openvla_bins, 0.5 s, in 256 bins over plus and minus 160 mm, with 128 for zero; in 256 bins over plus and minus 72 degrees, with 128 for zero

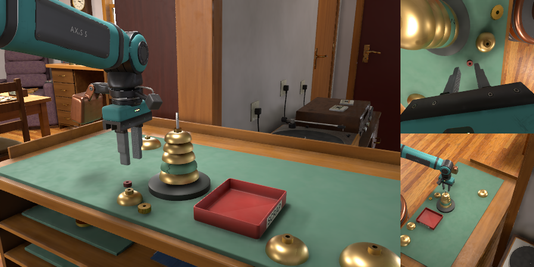R -153 50 752, 1 96 28, -45 26 -86, 33. Camera 341, -1 -96 -28

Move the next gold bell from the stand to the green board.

182 63 106 128 115 124 76
